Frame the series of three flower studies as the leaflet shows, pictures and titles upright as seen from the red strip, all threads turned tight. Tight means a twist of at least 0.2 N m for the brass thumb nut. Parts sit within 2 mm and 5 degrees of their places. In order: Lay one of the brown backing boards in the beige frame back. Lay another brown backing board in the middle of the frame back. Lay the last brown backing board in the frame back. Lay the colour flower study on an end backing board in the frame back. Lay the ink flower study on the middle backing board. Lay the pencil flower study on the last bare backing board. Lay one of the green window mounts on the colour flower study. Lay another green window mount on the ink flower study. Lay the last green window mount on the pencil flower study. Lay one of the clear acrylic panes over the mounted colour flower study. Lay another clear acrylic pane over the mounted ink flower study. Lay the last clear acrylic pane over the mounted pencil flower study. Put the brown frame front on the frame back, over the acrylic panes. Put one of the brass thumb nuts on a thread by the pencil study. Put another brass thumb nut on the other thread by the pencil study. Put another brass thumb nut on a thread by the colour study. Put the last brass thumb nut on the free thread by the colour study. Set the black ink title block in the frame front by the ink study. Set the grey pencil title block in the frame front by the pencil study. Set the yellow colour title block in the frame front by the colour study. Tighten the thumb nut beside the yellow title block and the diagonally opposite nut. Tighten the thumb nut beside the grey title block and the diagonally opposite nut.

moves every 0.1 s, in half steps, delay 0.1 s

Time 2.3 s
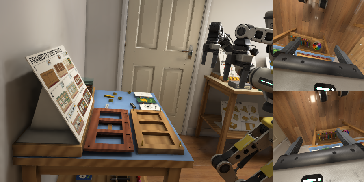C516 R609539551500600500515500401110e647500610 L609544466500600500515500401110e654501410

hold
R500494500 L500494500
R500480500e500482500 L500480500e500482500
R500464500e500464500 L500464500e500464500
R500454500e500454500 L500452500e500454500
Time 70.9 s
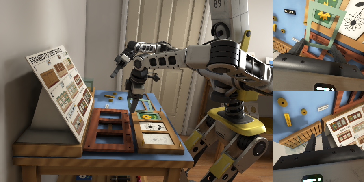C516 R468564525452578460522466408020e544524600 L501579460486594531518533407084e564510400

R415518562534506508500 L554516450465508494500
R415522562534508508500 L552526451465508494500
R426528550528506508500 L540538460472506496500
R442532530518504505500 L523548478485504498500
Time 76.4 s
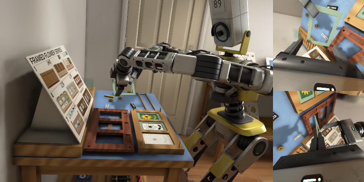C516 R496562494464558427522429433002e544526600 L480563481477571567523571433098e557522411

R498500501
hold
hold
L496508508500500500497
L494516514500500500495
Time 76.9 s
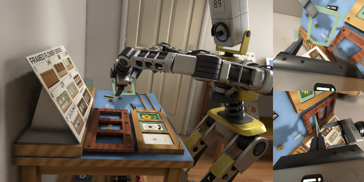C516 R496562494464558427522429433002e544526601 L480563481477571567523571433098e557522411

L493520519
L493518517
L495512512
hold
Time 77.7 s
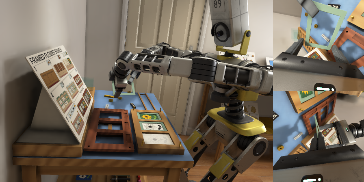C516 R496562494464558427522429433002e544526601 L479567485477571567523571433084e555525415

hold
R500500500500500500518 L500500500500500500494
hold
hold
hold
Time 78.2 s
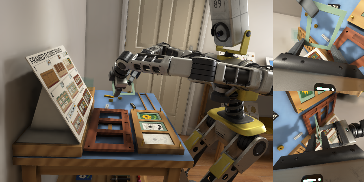C516 R496562494464558427522429433020e544526601 L479567485477571567523571433084e555525415

R501498504 L501502497
R507486521 L507516481
R507474542503500501500 L515532462497502499500
R483480562514502504500 L531536438487504498500
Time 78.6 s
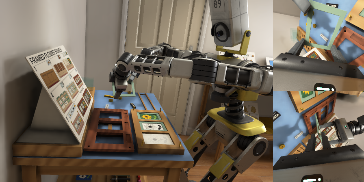C516 R496560498464558427522429433020e546527602 L480569482477571567523570433084e555525413

R454496575525504505500 L545532421476504497500
R430510578530506508500 L554524410470506497500e533456444
R419518575532506509500 L560518408465508496500
R414520573534506508500e479482486 L563514405463508495500
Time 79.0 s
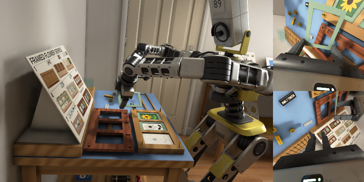C516 R486560513459568439523443421020e551529605 L489576465481582554521557421084e561522401

R414522573534508508500e476476482 L563514405463508495500
R414520573534508508500 L561512406463508495500
R414520575534508508500 L561512406463508495500
R414520573534506508500 L560512404463508495500
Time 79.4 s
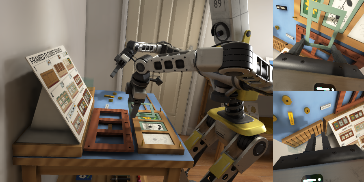C516 R467564529452578460521466408020e546525602 L503578445486594531517533407084e569511392

R414520573535506510500 L560514404463508495500e538464476
R414520573533508511500 L558520409465508494500e536468481
R416522568530508510500 L550528419469506495500
R431530547523506506500 L533542446479504498500
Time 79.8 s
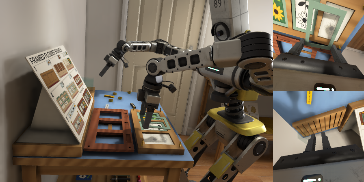C516 R447569546445582484518493402020e537521594 L516583424490599504512505401084e579504386

R449534524514502504500e469490468 L515548474489502499500
R472524511507502502500e483494480 L506534492e494522494
L502512499
hold
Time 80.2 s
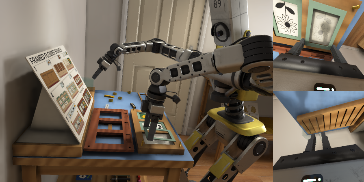C516 R440574549444582491517500401020e533520590 L518590420491600499511500401084e579506384

hold
hold
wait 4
R489516497 L496504499494500500500
R477534494 L491508497487498500500
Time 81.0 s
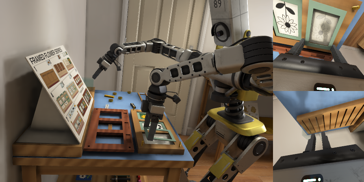C516 R440574549444582491516500401020e533520590 L518590420491600499511500401084e579507384

R475540493 L493512498489498499500
R478532496 L498514501
R487518498
L499504503502500499500
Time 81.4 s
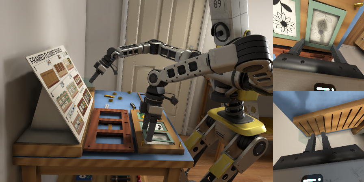C516 R435582548444582491516500401020e529522585 L517592420491599493512494401084e576507387

L501506504506502500500
L503508501511502503500
L504506501509500501500
hold
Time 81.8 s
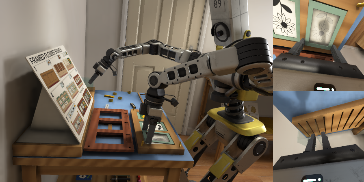C516 R435582548444582490516500401020e529522585 L518594420490600498511499401084e577509385

L503500501
R500500500500500500480 L502502499500500500510
L502502499502500499508
hold
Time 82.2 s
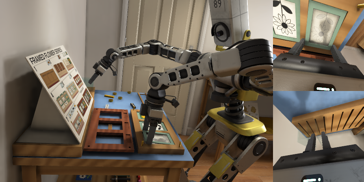C516 R435582548444582490516500401008e529522585 L518594420490600499511500401086e577509385

L500500500500500500500
R500496500 L498496501
R500480500 L498480501
R504460501 L497462503
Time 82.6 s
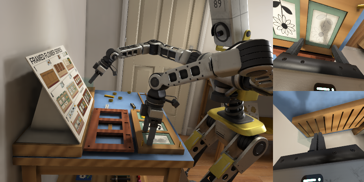C516 R435582548444582491516500401002e529522585 L518594420491600499511500401092e578509384

R531456505 L491444513506498500500
R559462509 L482434529513498502500e504478507
R582472514 L471440547518496503500
R593480511498498501500 L461456562524494503500
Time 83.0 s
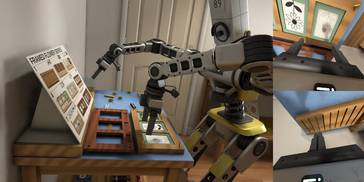C516 R441574549443582491516500401002e534520591 L516583423490599504512505401092e579505385

R597484495493498498500 L457468570528494502500
R594484473486498496500 L455470571528494504503
R583486445477496493500 L454470573528494504500
R571490426470494490500 L453472571530494503500
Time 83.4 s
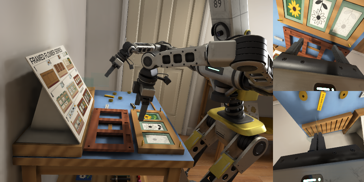C516 R461569548444582486517495402002e547525602 L507575438488597521516523404095e574507389

R561492414467492489500 L453472571530494503500e472518525
R556492409466492492500 L453470571528494504500e472516530
R551490409466494492500 L454470573528494504500e472518532
R551490409466494492500 L455470571528494504503
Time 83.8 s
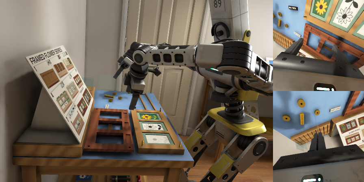C516 R475567531450579465521472406002e550527604 L497568453484590541520544412095e568511394

R551488409466492492500e494492495 L454470569528494504500
R552488411466492492500e492488494 L455470571528494504500
R552486413466492492500 L455478572528494504500
R551488415466494492500 L457490570524496503500
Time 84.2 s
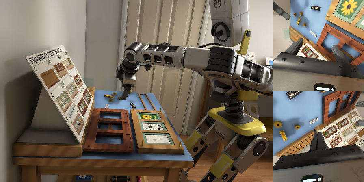C516 R486565512457571444523448417002e548526603 L487562468480579558522561424095e562516402

R544490426470494492500 L467506556516498504500
R536492441477494494500 L481516539507498502500
R520494464487496498500 L493514519
hold
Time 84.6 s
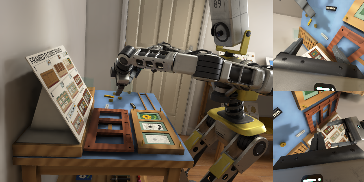C516 R495563496464559428523431431002e545525601 L480562480478571567522571433098e557522410

hold
R501500502
L498502501500500500497
L496508508
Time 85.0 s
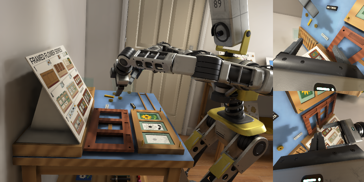C516 R496562494464558427523429433002e544525600 L480563481477571567522571433098e557522411

L496514514500500500496
L495518516
L494518514
L497512509
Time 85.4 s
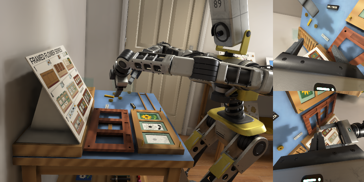C516 R496562494464558427523429433002e544525601 L479566484477571567522571433093e555525414

hold
hold
L500500500500500500487
hold
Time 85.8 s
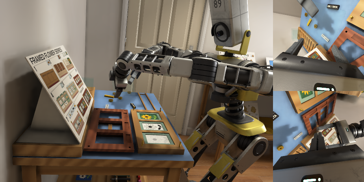C516 R496562494464558427523429433002e544525601 L479567484477571567522571433088e555525414

hold
hold
R500500500500500500518 L500500500500500500494
hold
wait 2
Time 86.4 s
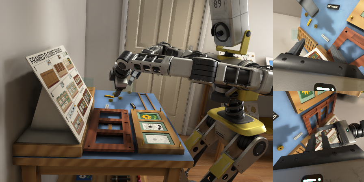C516 R496562494464558427523429433020e544525601 L479567484477571567522571433084e555525414

R501498502 L501502497
R506486519 L506514486
R508476539502502499500 L513526475498500501500
R489480560511502503500 L526534469489502499500
R464490574520504504500 L537534472478504496500
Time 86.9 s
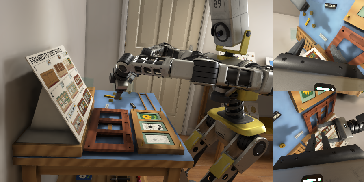C516 R497559500463559428522430432020e550528604 L481571481477572566522570432084e557526409

R441504579525504505500 L543526478471506494500
R429514576527506506500 L544516486469508495500e506454505
R424522574530506508500 L543512491471508494500e505452511
R422520572530506508500 L543512491471508494500
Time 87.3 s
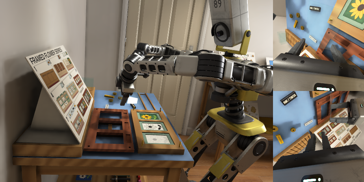C516 R486560514459568439523443421020e552529605 L489575477482583553521556420084e558520408

R422518572530506508500e481482487 L543512491469508495500
R422518574530506508500e481480487 L541510491469506495500
R424518574530506508500 L541510491469506495500
R424518574530506508500 L541510489471506494500
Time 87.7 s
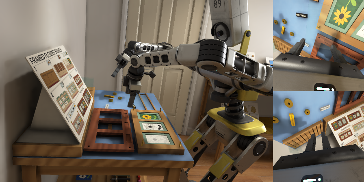C516 R469564530453577457522463410020e548526603 L498578475487593534518536408084e559510411

R422516574530506508500 L543510489471508494500
R422516572530506510500 L543512491471508494500
R424518572530506508500 L541524491469506495500
R426520567528506508500e468484470 L537534491474506496500
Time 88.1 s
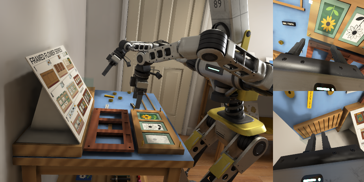C516 R451568548447582478519487403020e540522597 L508581473492599511513512402084e560503419

R439526546519506507500e468488470 L523540493482504497500
R453530523512504505500e473494473 L511542496491502499500
R475522508 L504528501
R492508502
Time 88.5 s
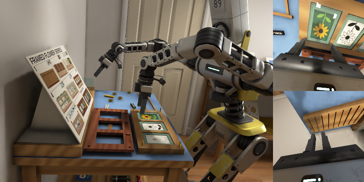C516 R440573556444582490517499401020e536520592 L512588471494600499511500401084e559504422

hold
hold
R489516497 L497510499492500496500
R478532496 L495516497487500493500
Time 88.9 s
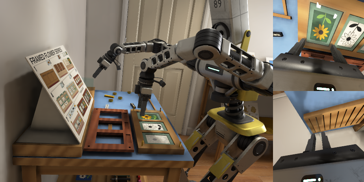C516 R439574556443582491516500401020e535521592 L512590472494600499511500401084e558504422

R474540496 L496518499490500495500
R478532496 L497514499
R487516498 L500508500500500500500
L499504504503500501500
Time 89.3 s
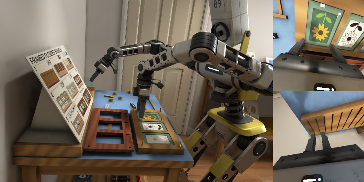C516 R434582556443582491516500401020e530522587 L512593471497600493511493401084e557507426

L501502504509500501500
L503504501511500501500
L503504501508500500500
R500500500 L504502501
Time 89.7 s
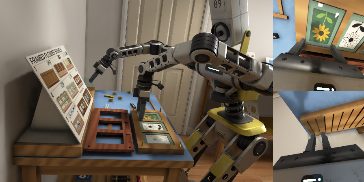C516 R433582556443582491516500401020e530523587 L512594472497600498511499401084e557508423

L502500499
hold
R500500500500500500480 L502500499500500500510
L502500499500500500508
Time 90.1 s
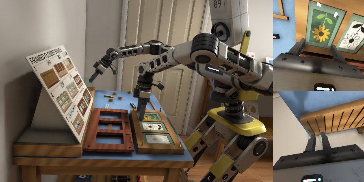C516 R433582556443582491516500401020e530523587 L512594472497600499511499401084e557508423

hold
hold
R500496500 L500496500
R500478500 L498482501
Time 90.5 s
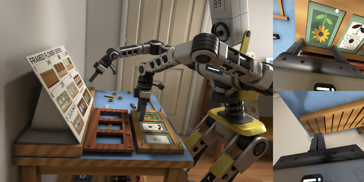C516 R433582556443582491516500401002e530523587 L512594472497600499511500401092e557508423

R506460500 L498464501503500501500
R533456505 L490446501509498501500e513474488
R564464510 L482436502513496502500
R586474515 L472438504520494504500
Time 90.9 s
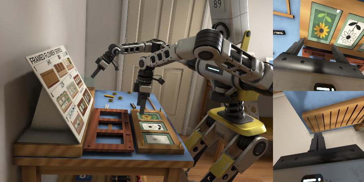C516 R440573557443582491516500401002e536521593 L510583472496600505512505401092e559503420

R597478510497498499500 L466450506525494505503
R599482488491498497500 L463464507526494504500
R594484465484498495500 L463470507526494504500
R581488437477496493500 L462472506528494504500
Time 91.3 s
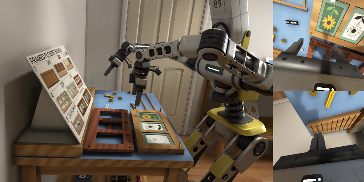C516 R458570556444582487517496402002e547526603 L504575473492598520515521404095e560504415

R568490414470494492500 L464472505528492504500
R558492403468492491500 L464472507527492506500
R555492399466492492500 L462472506527494506500
R554490397466492492500 L462472506526494504500
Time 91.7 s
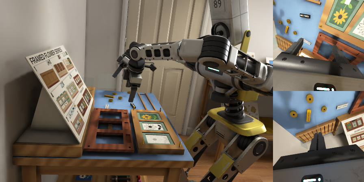C516 R472567538449580467520474406002e552529606 L496569474487591539519541411095e560509410

R555490399465492490500 L462472506526492504503
R553488400466494492500 L464472507527494506500
R553488402466494492500e489486491 L464474507527494506500
R553488402466492492500 L462478512526494504500
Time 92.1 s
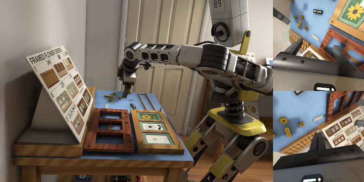C516 R485565514457571444522448418002e550528604 L487562476481579558521561423098e559516407

R550486405468492491500 L461486516524494503500
R545490417472494492500 L470504524518496503500
R538490432477496494500 L481516527
R522494462485496498500 L491512518503498501500
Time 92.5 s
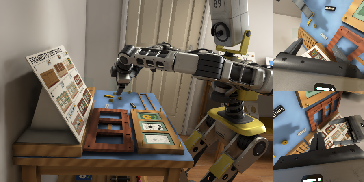C516 R494563497463561430522432430002e546525602 L481562479478571567522570432098e557521409

R507498487494498500500 L496504508
hold
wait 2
R500500500
L499504503500500500497
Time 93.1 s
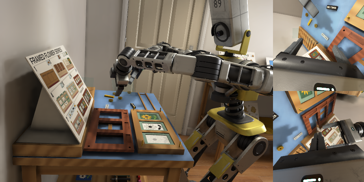C516 R496562494464558427522429433002e544525601 L480563481477571567523571433098e557522411

L497510509
L496516516
L495520516
L496516514
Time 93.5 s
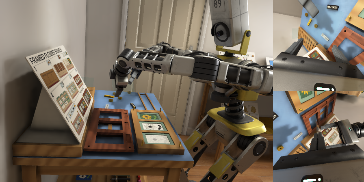C516 R496562494464558427523429433002e544525601 L479565483477571567523571433095e556523412

hold
L498500501500500500497
L500500500500500500485
hold
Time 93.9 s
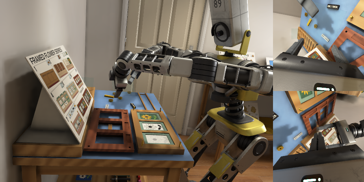C516 R496562494464558427523429433002e544525601 L479567484477571567523571433084e555525414

hold
hold
R500500500500500500518 L500500500500500500494
hold
hold
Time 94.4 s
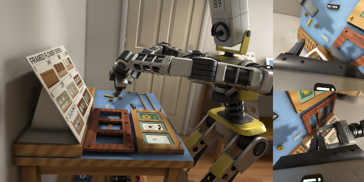C516 R496562494464558427523429433020e545525601 L479567484477571567523571433084e555525414

hold
R501498504 L501502497
R507486521 L506514486
R507476542503500501500 L512526471498500501500
R487480565511502503500 L524532457489502499500e514492464
